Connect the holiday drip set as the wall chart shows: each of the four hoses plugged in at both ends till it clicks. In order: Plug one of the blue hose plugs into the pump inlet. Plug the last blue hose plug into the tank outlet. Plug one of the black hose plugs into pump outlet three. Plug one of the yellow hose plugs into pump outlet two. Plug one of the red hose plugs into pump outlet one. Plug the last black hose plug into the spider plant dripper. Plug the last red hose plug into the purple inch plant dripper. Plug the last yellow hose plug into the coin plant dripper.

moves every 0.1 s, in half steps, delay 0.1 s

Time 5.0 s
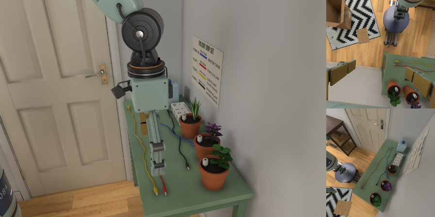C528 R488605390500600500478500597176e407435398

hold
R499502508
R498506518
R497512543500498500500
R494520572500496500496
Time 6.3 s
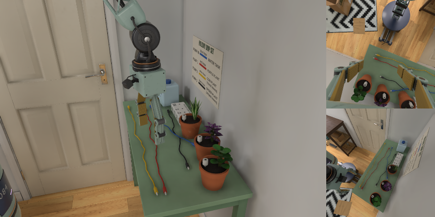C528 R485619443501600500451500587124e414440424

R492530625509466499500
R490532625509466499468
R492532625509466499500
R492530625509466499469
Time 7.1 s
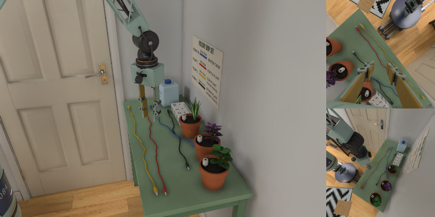C528 R481634501500600506413497549040e419455460

R493530628509466499500
R493530628509466499500
R494530626509466499500
R492530625509466497500
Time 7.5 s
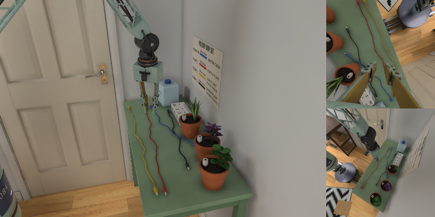C528 R479639525499600509404497529032e420462473

R493532628509466497500
R491532627509466499500
R492532625509466499500
R494532626509468497500
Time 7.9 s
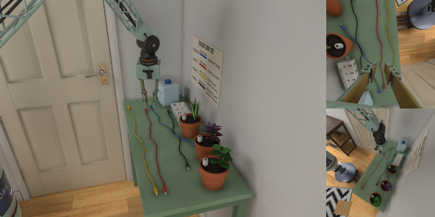C528 R477646553497599511400497503032e421474489

R494532626509468497500
R492534625509468499500
R492534623509472499500
R494536624509474497500
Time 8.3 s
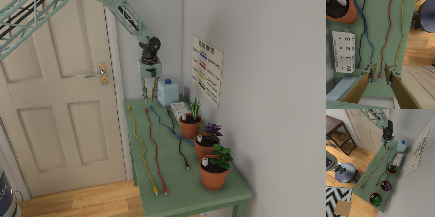C528 R476654580494599512402497479032e420489504

R494536626509478497500
R494540624509484499500
R493540613507490498500
R494540599507494498500
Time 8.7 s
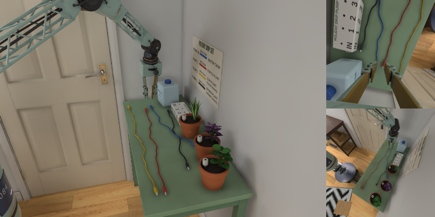C528 R474663610492599513407498464032e419513523

R497532575
R501524544
R502512521507500498500
hold
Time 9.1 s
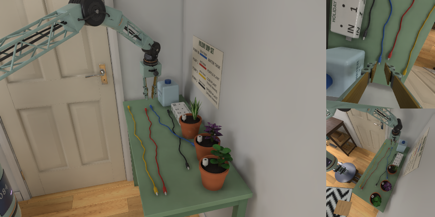C528 R473668621493599514407498463032e418524528

hold
hold
hold
hold
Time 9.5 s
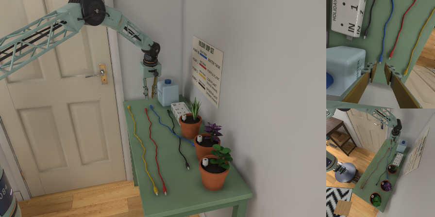C528 R473668621493599516407500463032e418523528

R504516495
R506532489500504500500
R506552487500506500500
R505556491503506499500
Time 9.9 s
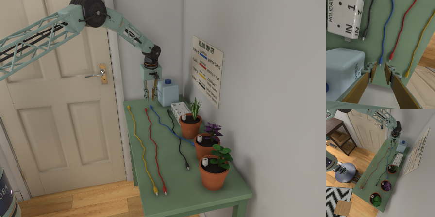C528 R474675619493599516406499465032e420526528

R504550495
R501536498
R500522500
R499512502
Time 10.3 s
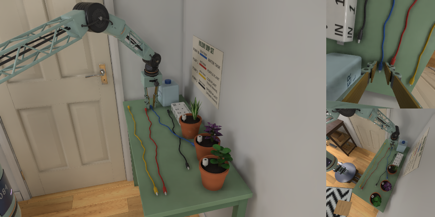C528 R475683619494598517406500466032e421531529

R500506500
R500510500
R500514500500500500497
R500516500
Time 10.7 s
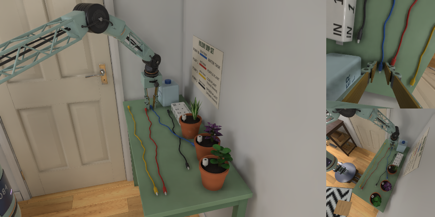C528 R475684619494598517406500466032e421532529

hold
R499516502500500500500
hold
hold
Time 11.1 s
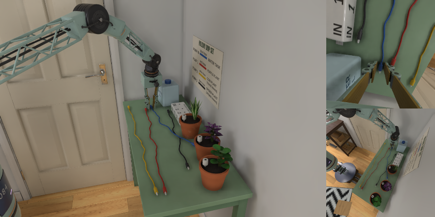C528 R475684619494599516406500466029e421532529

R500516500
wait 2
R500510500
R501506498500500500490
R501506498500500500490
R501506498502500501490
R500504500502500501482
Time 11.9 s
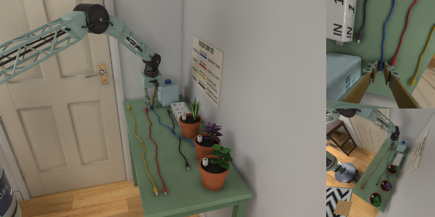C528 R475684619494599516406500466018e421532529

R500504500
hold
hold
hold
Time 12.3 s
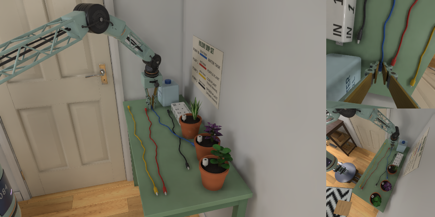C528 R475684619494598517406500466014e421532529

hold
hold
R500494500
R500480500499498497500
R501454496495494490500
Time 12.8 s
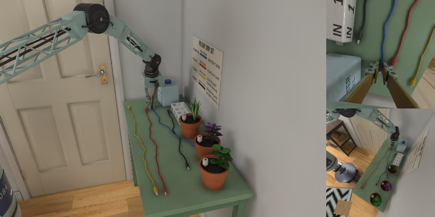C528 R475684618494598517406500466013e421531529

R504434493491486482500
R506430487484478472500
R510434482479472462500
R512442483476470457500
